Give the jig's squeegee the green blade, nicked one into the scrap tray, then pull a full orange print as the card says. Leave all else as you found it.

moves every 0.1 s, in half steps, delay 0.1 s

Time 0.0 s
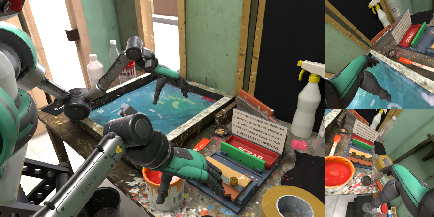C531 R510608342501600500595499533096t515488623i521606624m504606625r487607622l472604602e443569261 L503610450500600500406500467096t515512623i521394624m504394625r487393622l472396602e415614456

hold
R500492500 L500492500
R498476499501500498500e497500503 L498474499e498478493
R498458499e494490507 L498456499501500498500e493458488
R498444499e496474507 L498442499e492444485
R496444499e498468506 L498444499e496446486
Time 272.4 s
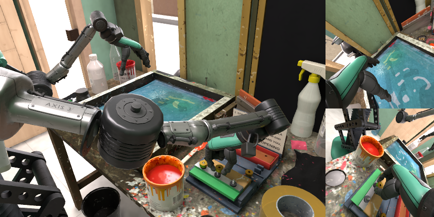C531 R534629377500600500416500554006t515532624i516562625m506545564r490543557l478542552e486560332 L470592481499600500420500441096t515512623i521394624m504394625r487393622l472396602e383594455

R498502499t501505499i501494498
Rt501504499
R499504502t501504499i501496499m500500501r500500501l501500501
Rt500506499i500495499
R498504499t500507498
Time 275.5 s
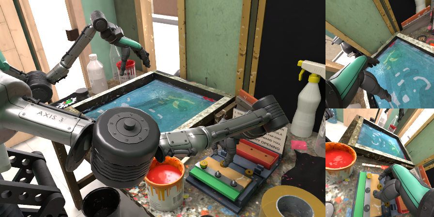C531 R537624383485599496471500596021t515521625i515572625m507543574r490541566l479539559e485561323 L470592481499600500420499441096t515512623i521394624m504394625r487393622l472396602e383594455

R512504516498568522500e493502473
R511508512501564525500e492508479
R512510508504560528500e492510485
R512512503508556529500e491512483
R512514501510554528500e488512478
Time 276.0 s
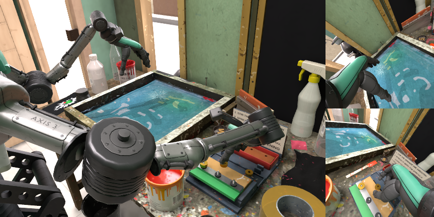C531 R540625388465593510528500596021t515521625i515572625m507543574r490541566l479539559e484562317 L470592481500600500420500441096t515512623i521394624m504394625r487393622l472396602e383594455

R510514501512550524500
R506510502509538517500
R502506501507524511500
R500502500505512506500
R500500500
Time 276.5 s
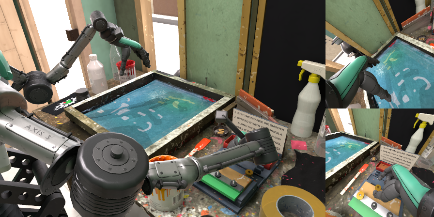C531 R541628389457585531559500581021t515521625i515572625m507543574r490541566l479539559e481564312 L470592481499600500420500441096t515512623i521394624m504394625r487393622l472396602e383594455

hold
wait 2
R500504500t500502500i499498500
R500512500498500499500t500507499i500496500
R499518502t500502500i500499500
R499522502i500499500
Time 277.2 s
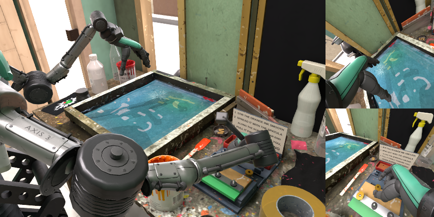C531 R541629389457585532560500580018t515524625i515570625m507543574r490541566l479539559e481565312 L470592481499600500420500441096t515512623i521394624m504394625r487393622l472396602e383594455

R500520500
R500516500
R500512500
R500508500
R500504500
